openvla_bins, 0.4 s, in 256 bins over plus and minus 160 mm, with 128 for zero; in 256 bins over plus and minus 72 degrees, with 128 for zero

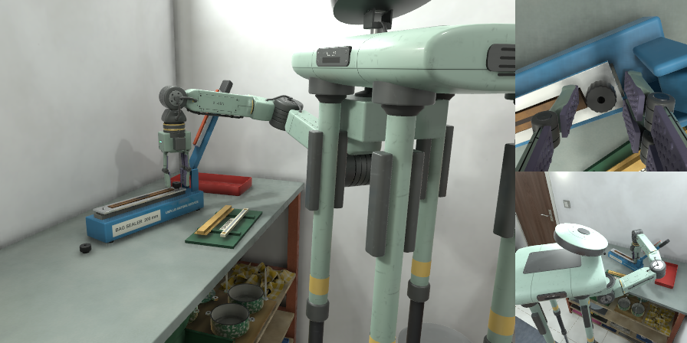R -244 26 1279, -1 97 24, 85 -12 51, 40. Base. Camera 436, 1 -97 -24

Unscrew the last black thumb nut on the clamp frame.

128 128 128 128 128 128 36 128 128 128
